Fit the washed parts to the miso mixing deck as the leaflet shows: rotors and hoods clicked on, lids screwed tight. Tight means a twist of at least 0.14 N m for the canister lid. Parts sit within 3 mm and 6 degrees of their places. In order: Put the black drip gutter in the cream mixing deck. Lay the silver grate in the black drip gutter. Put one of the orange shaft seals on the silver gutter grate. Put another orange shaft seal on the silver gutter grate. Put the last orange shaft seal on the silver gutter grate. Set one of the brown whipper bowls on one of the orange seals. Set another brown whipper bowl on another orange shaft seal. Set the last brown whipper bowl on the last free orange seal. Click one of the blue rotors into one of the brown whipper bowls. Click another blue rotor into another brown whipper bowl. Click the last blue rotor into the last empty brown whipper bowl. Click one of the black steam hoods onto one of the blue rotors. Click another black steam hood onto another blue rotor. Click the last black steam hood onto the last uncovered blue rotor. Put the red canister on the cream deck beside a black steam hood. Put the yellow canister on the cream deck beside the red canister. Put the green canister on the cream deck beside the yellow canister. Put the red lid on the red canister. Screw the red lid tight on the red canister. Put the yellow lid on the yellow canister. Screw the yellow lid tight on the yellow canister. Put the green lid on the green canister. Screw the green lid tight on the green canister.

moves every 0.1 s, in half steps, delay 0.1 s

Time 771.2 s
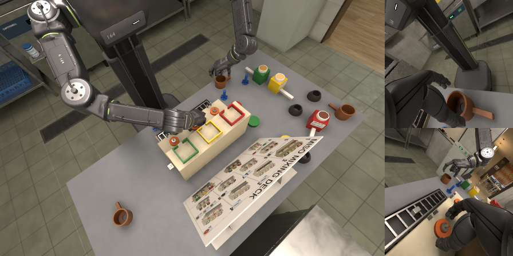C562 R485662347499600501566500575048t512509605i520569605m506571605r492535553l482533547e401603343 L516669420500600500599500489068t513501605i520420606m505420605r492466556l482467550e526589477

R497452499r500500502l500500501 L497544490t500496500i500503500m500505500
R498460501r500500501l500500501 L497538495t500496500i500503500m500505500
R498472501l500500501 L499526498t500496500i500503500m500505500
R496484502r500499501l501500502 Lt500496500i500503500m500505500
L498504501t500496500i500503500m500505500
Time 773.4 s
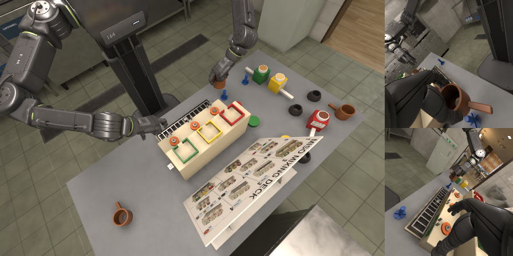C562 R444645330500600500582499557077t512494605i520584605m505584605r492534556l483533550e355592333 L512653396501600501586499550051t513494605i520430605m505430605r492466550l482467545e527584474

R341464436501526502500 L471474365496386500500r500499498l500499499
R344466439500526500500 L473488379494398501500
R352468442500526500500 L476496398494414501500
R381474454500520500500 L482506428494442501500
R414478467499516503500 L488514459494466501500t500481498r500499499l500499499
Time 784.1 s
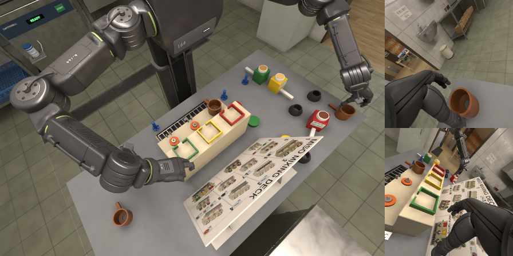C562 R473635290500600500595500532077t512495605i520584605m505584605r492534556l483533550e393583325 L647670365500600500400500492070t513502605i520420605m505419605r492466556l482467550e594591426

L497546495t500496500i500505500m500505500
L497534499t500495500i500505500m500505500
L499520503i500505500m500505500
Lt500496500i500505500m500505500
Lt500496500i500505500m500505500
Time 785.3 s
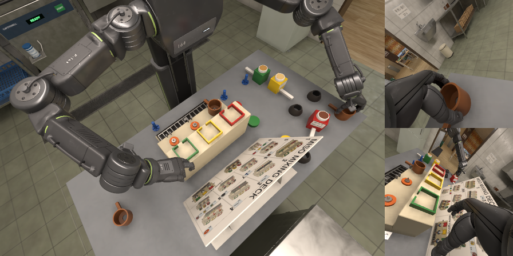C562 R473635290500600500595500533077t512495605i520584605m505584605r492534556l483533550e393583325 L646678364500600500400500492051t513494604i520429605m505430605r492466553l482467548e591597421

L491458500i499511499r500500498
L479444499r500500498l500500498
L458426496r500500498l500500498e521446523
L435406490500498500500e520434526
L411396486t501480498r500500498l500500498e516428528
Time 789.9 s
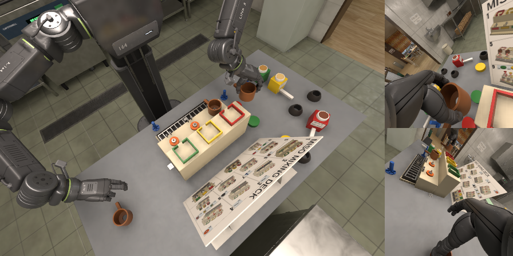C562 R416651278500600501599500512077t512495605i520584605m505584605r492534556l483533550e344589324 L533633366501600498401500489051t513494604i520430605m505431605r491465547l482465543e528546423

R497582417496534502500 L331492470503494501500e378454398
R497558441496526502500 L338526449e387502385
R499532467 L351556429502496504500e416560381
L367574421502496504500e439600387
L395580429e454608407
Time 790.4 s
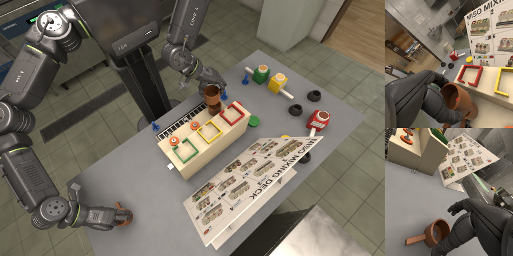C562 R415667261500600501599500489077t512495605i520584605m505584605r492534556l483533550e356597320 L500631358501600500401501485051t513494604i520430605m505431605r491465547l482465543e505537403

L423576444
L454574465
L476570483e488570468
L491562496e501562479
L498550501
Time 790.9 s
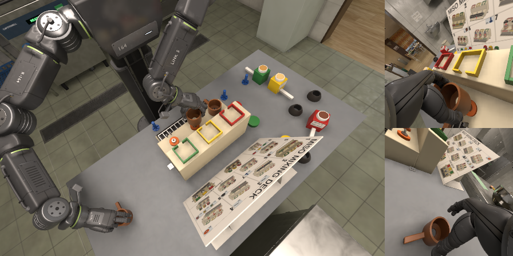C562 R415668260500600500599500488077t512495605i520584605m505584605r492534556l483533550e356597320 L485647347500600501401500484051t513494604i520430605m505431605r491465547l482465543e497556389

L501530502
L499514503t500480498m501509499r500499499
hold
hold
hold
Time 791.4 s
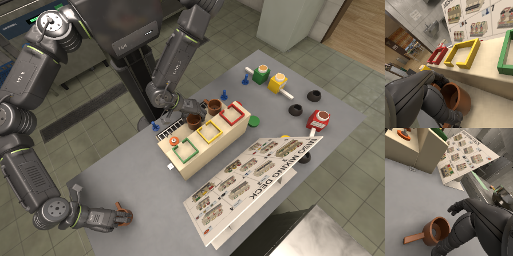C562 R415668260500600500599500488077t512495605i520584605m505584605r492534556l483533550e356597320 L485654347500600500401500484051t512494604i520430605m505430605r491464547l482465542e498562387

hold
L502500504
L501502506503502501500
L501506506
L500508504
L500512504502502499500
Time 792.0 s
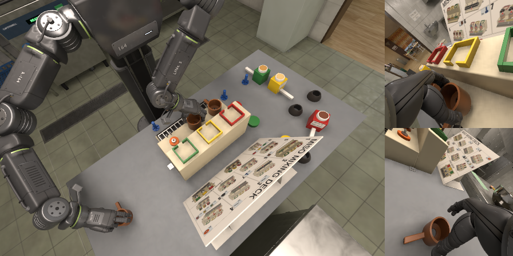C562 R415668260500600500599500488077t512495605i520584605m505584605r492534556l483533550e356597320 L485654347500600501401500485051t512494604i520430605m506430605r491464547l482465542e498562387

L499512503
L501514502t502480498i498511499
L501512502
L502510504
hold
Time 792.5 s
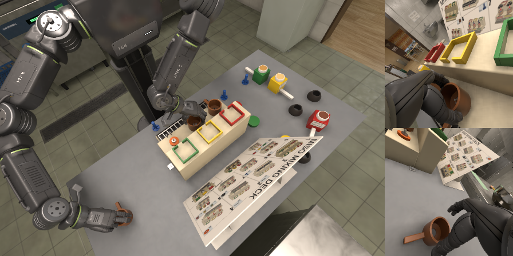C562 R415668260500600500599500488077t512495605i520584605m505584605r492534556l483533550e356597320 L485657347500600502401500485051t512494604i520430605m506430605r491464547l482465542e498564386

L501498502
L501498502
hold
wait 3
L500498504t502484499i499509500m500507499
Lt501494500i500503500m500503500
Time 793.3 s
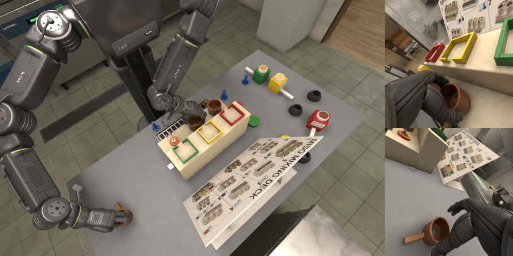C562 R415668260500600500599500488077t512495605i520584605m505584605r492534556l483533550e356597320 L485657347500600502401500485051t512494604i520430605m505431605r491464547l482465542e498564386

L499496503t500501500i500499500m500499500
L499494503t499501500i500499500m500499500
L501482502t499502500i500498500m500498500
L502470504t500502500i500498500m500498500
L502458504t500505500i500494500m500494500r500500501l500500501e499468507
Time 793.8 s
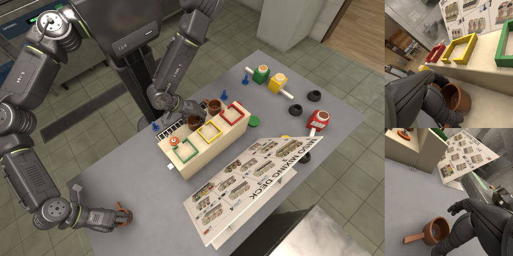C562 R415668260500600500599500488077t512495605i520584605m505584605r492534556l483533550e356597320 L485656347500600502401500485055t512496604i520428605m505428606r491464547l482465542e498564387

L499456503t500505500i500494500m500493500r500501503l501502502e495464507
L499462503t500503500r500503504l500501503e492468506
L499470503r500502505l501502504e496480504
Lt500499500r500501503l500501505e497488504
Lr500500502
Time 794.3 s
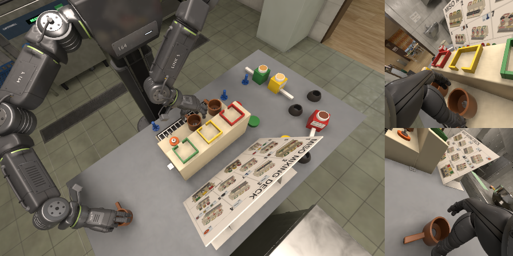C562 R415668260500600500599500488077t512495605i520584605m505584605r492534556l483533550e356597320 L485649347500600502401500485067t512501604i520422605m505422606r492466551l482467545e498557388

Lr500500502
hold
Lr500500502l501500501
hold
R501504502t500504500i500495500m500495500 Lr500500502
R503514501
R503528501m500495500
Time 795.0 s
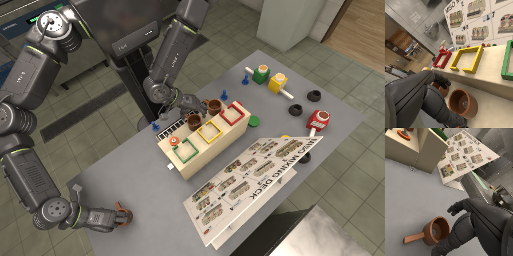C562 R415669260500600500599500489072t512497605i520581606m505582605r492534556l483533550e356597320 L485648347500600502401500485066t512500604i520422605m505421606r492467555l482468550e497556389

R502540499t500503500i500496500m500495500
R503544501t500503500i500496500m500495500
R501538502t500503500i500496500m500495500
R499524503t500503500i500496500m500495500
Rt500503500i500496500m500495500
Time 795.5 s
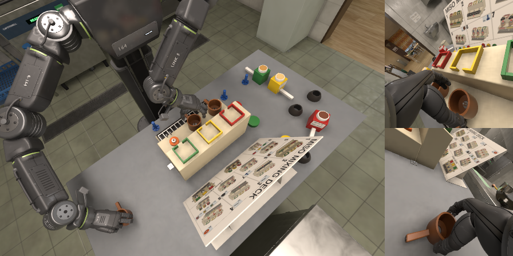C562 R416677260500600500599500489061t512501605i520575606m505574605r492534556l483533550e360602320 L485648347500600502401500485066t512500604i520422605m505421606r492467556l482468550e497556389

Rt500503500i500496500m500495500
Rt500503500i500496500m500495500
R502498504t500503500i500496500m500499500
Rt500498500i500495500m500501500
Rt500502500i500499500m500499500
Rt501510500i500497500m500495499r500500498l500500499
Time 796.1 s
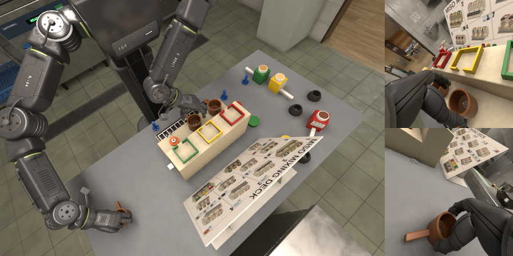C562 R416678260500600500599500488054t513503605i520570606m505570605r492534556l483533550e361603320 L485648347500600502401500485066t512500604i520422605m505421606r492467556l482468550e497556389

R499496503t501518499i499494499m500491498l500500498 L503498505t500497500i500503500m500502500
R500482504t501520499i499492499m500491498r500500497 L513496518500510500500t500491500i500508500m500508500e521496512
R501464511i499490499m500490498l500500498 L531494536500526500500t500488500i500512500m500512500e545488527
R504444534t501519498r500500498l501500498 L562492570498550501500t500488500i500512500m500512500
R508428561r500500498 L589492603498574501500t500489500i500510500m500511500
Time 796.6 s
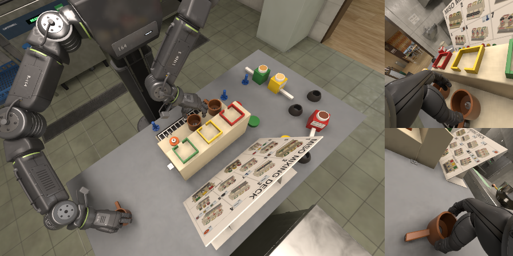C562 R416676260500600500599500488051t513505605i520569605m506569605r492533553l482533548e360602320 L486647349500600502400500491052t512493605i520429605m505428606r492467556l482468550e500555390

R514412596r500500498l500500498 L606494628498590501500t500496500i500502500m500502499r500500499e627454629
R523400623 L613500641500598500500t500501500i500502500m500502500r500499500e648482667
R531404634502498499500r499500498l500500498 L606508637501596502500t500498500i500502500m500502500e653520703
R539412632 L597516628501590502500t500494499i499504499m500505499r500500499e650566751
R548424628r500500498l500501498 L591522620499586503500t500498500i500502500m500502500r500501500e619614801
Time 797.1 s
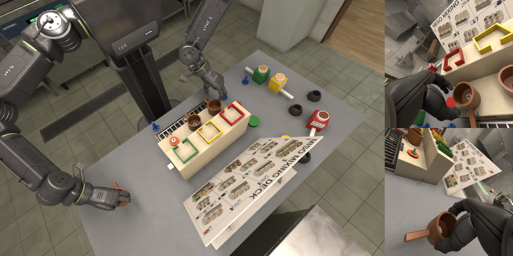C562 R419659278499600499599500488051t513505605i520569605m506568605r492533551l482533545e343590325 L508647373501600501413500549036t512486605i520437605m505437605r492466555l482468550e527549418

R558434625502496499500 L594530616498584501500t500497500i500502500m500502500r500501500e567640831
R567446625 L596534617497582499500t500501500i500499500m500499500r500500501e501642821
R574460617r500501499l500501499 L592536613496578497500
R577474605502498499500 L585538603496572497500i500499500m500499500
R580484594502498499500 L580538594497570499500
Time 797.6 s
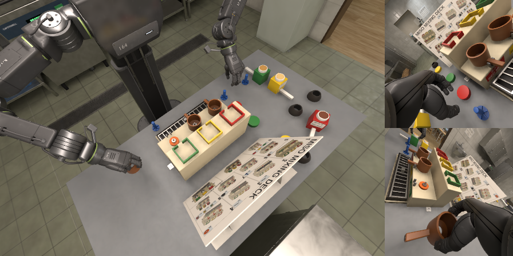C562 R429646301500600499599500490051t513505605i520569605m506568605r492533549l482534544e339586327 L525652394499600502452498587030t513482604i520440605m505439605r492467556l482468550e539573480

R588498588e568516462 L579542590497568499500e441556601
R598506585502498499500r499501499 L580544588496568500500e461530560
R605514582 L574542581496562500500e481508529
R610520573500498500500 L561534568497550499500e497498508
R597526561500498500500 L542524548497536499500e505496497
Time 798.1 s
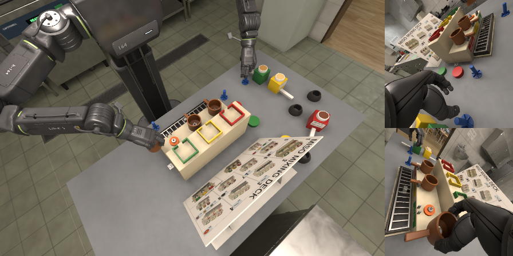C562 R450645322499600500600501491051t513505605i520569605m506568605r491535547l482535543e353589320 L543662416499600501503499600031t512483604i520439605m505439605r492466556l482468550e528584502

R570526541 L522512527497522499500e506496495
R537526524 Le505496493
R512528510
R502526504
R498518501
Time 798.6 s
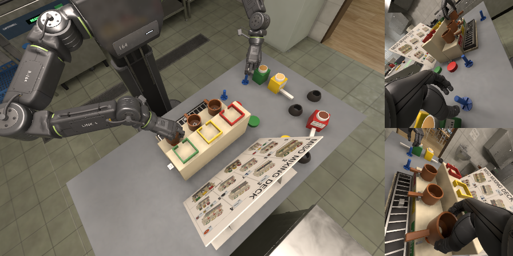C562 R464651330499600500600501492051t513505605i520569605m506568605r491535547l482535543e368595316 L548665422499600499520501598031t512483604i520439605m505439605r492466556l482468550e528584501

hold
hold
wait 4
R497498499 L497498499
R496498497 L495498498
hold
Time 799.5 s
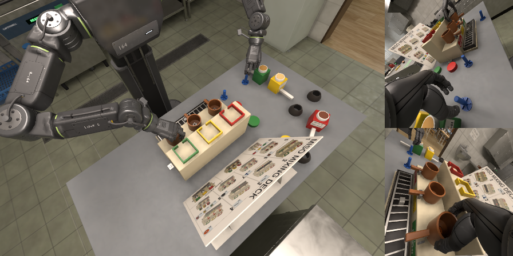C562 R464653330499600500600501492051t513505605i520569605m506568605r491535547l482535543e369597316 L548665422499600500520501598031t512483604i520439605m505439605r492466556l482468550e528584501

hold
L498498501
R496500502
hold
R496500502501498497500
R495502498503498496500
R495506498
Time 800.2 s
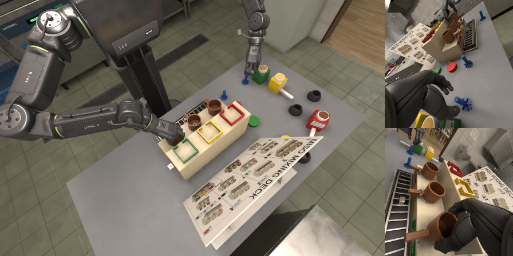C562 R464653330499600500600501492051t513505605i520569605m506568605r491535547l482535543e368597316 L548665422499600500520501598031t512483604i520439605m505439605r492466556l482468550e528584501

R495510498
R496512500
R498514501
R498514501
R498514501
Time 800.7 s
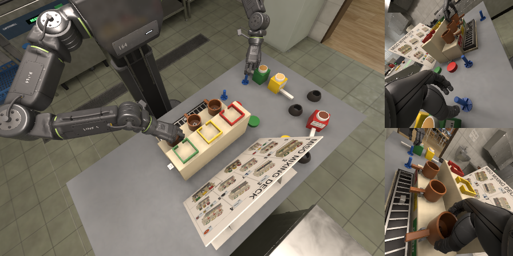C562 R463655329501600501600499493051t513505605i520569605m506568605r491535547l482535543e367597317 L548665422499600500520501598031t512483604i520439605m505439605r492466556l482468550e528584501

R498510501
Rt500519498i500491499r500501500
R498498501
hold
hold
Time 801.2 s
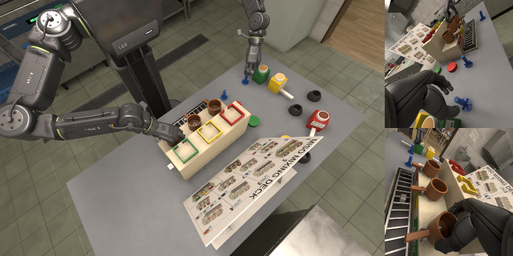C562 R464657329501600501600499493051t512505604i520569605m506569605r491535547l482535543e368598317 L548665422499600500520501598031t512483604i520439605m505439605r492466556l482468550e528583501

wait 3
Rt501515499i499493499m499492499
R496498502t500506500i500497500m500497500
R496496502t500499500i500501500m500501500
R496494500t500499500i500501500
R497482499t500498500i500502500m500502500
